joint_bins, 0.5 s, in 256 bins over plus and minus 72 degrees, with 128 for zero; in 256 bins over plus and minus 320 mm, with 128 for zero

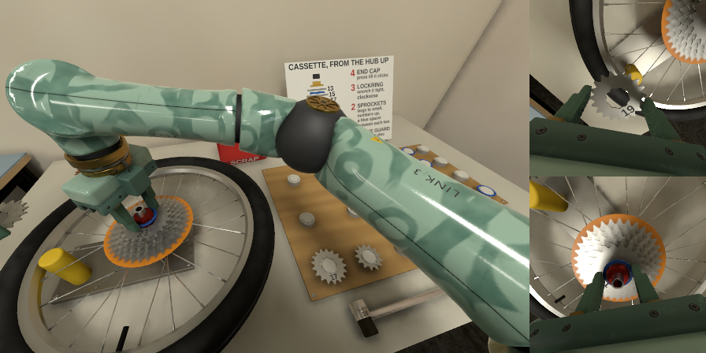R joints 109 -15 -82 65 133 -120 61, 474 148 142, -1 1 -100, 87 -50 -1, 43. L joints 140 64 -112 108 147 -118 31, 477 345 195, 0 1 -100, -77 -64 -1, 79. Torso joints 211. Base. Head -14 43. Camera 204 -20 443, 71 -18 -68, -25 -97 0

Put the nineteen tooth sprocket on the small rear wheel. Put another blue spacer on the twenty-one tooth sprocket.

127 128 128 129 126 129 128 76 128 128 128 128 128 128 128 162 128 128 128 128 128 128
